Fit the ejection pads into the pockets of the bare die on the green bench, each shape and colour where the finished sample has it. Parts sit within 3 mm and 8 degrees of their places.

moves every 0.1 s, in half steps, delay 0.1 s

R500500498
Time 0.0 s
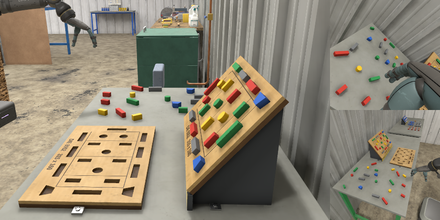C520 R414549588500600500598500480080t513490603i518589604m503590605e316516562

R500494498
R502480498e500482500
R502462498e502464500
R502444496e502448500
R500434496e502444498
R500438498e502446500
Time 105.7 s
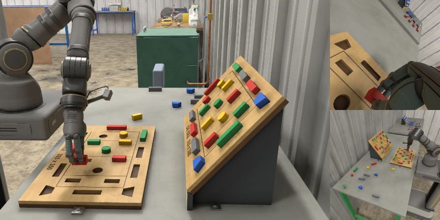C520 R447593414501600501496502400010t513525604i519547606m503549605e434503503

hold
hold
hold
hold
R500502498504504500500
R498504496508506498500
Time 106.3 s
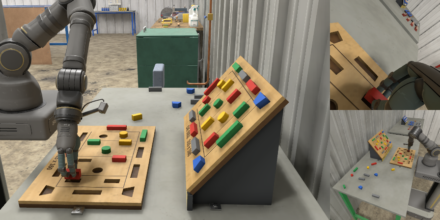C520 R445597412500600500496500400010t513525604i519547606m503549605e435503500

R498504496508506498500
hold
hold
hold
hold
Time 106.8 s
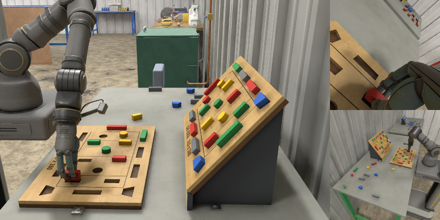C520 R445598411501600504493504400010t513525604i519547606m503549605e436504498

hold
R500500500
R500502502
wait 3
R500502498502500498500
R498504498504500498500
R498508498
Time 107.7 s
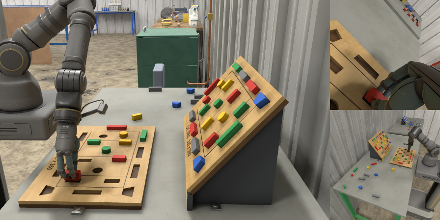C520 R445599412502600504493505400010t513525604i519547606m503549605e435503497

R500512498502500498500
R500516498
R500518498
R500518500
R500518500
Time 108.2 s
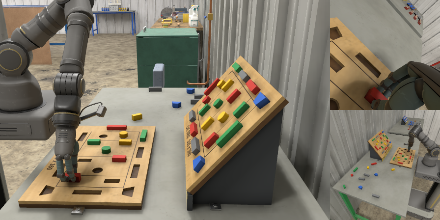C520 R445601411503600506493506400010t513525604i519547605m503548605e435502494

hold
hold
hold
R502506500t501513496i499492497m500498499
R502502498t500504499i499497499m500499500
R502500498t500499500i500501500m500501500
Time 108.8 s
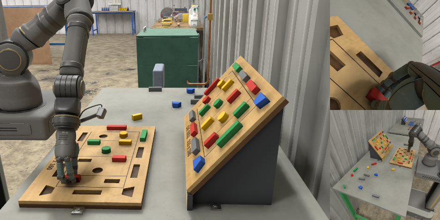C520 R445602411503600506493506400011t513524604i518547605m503548605e435502494

Rt500499500i500501500m500501500
R502496500t500499500i500502500m500502500
R502492500t500499500i500503500m500503500e502506514
R502478502t501495500i500508500m500508500
R502462510t500490500i500514500m500513500
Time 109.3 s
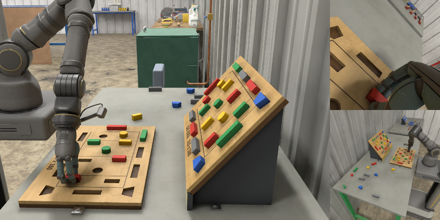C520 R445600411503600506493506400019t513520604i518551605m503552605e435503496

R511452538500494500500t500492500
R518452570498488500500t499497500
R526464601498482502500t500501500m500503500
R531480619498480502500i499501500
R535492627498480502500t500501500
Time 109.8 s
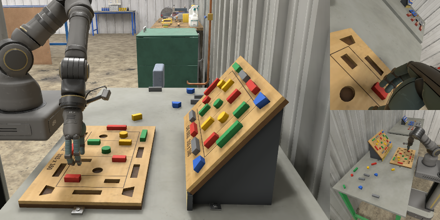C520 R448592423502600505500505400036t513514604i518563605m503563605e430501509

R535498631498480502500
R535500631500478502500e425536612
R535500631500478500500e416540604
R535500631500478500500e410542592
R535500631498480500500
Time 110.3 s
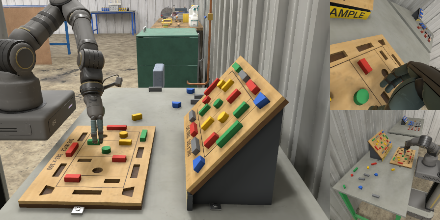C520 R456592451501600504515503401036t513515604i517563605m503564605e416507533

R535500631498480500500
R535500631498480502500
R535500631500478502500
R535500629500478502500
R537500629500478500500
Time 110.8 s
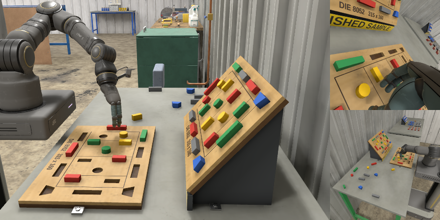C520 R464592482500600502532502405036t513515604i517563605m503564605e393518549

R535500629500480500500
R535500631500478500500e452536515
R535502629498478500500e462538513
R533510623498480500500
R531518613500482500500
